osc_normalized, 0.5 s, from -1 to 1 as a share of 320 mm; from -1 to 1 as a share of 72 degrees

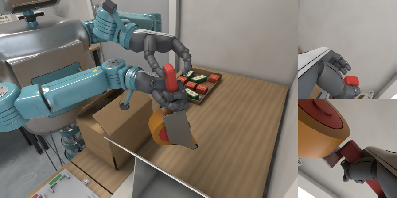R 689 43 393, 88 -48 -3, 48 88 4, 0, tips 38 74 92, 20 33 102, 6 32 71. L 647 74 461, 79 -43 -45, -47 -88 1, 44, tips 16 -16 124, 21 -75 125, 4 -75 125. Base. Camera 868 -232 645, -58 58 -57, 74 67 -6

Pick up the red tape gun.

[-0.002, -0.001, 0.000, 0.000, 0.000, 0.000, 1.00, 0.000, 0.000, 0.000, 0.000, 0.000, 0.000, 0.000, 0.000, 0.000, -0.080, 0.045, 0.046, 0.000, 0.000, 0.000, 0.14, 0.000, -0.004, 0.000, 0.000, 0.000, 0.000, 0.000, 0.000, 0.000, 0.000, 0.000, 0.000]
